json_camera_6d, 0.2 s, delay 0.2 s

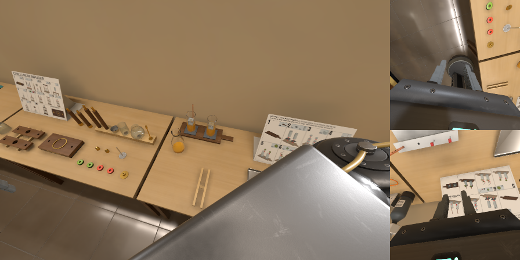R 653 167 585, 6 32 95, -98 -15 12, 30. L -568 189 429, 0 63 78, 70 -55 45, 42. Base. Head -30 51. Camera 836, 0 -63 -78
{"right": {"position": [0.653, 0.167, 0.585], "rotation": [-0.182, 0.935, -0.304, -0.981, -0.153, 0.117], "gripper": 0.030}, "left": {"position": [-0.568, 0.189, 0.429], "rotation": [-0.709, -0.549, 0.443, 0.705, -0.552, 0.445], "gripper": 0.042}, "base": [0.000, 0.000, 0.000], "head": [-0.522, 0.894]}

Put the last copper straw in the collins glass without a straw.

{"right": {"position": [0.735, 0.221, 0.554], "rotation": [-0.240, 0.923, -0.302, -0.966, -0.199, 0.163], "gripper": 0.030}, "left": {"position": [-0.569, 0.188, 0.429], "rotation": [-0.709, -0.549, 0.442, 0.705, -0.552, 0.446], "gripper": 0.042}, "base": [0.000, 0.000, 0.000], "head": [-0.522, 0.894]}
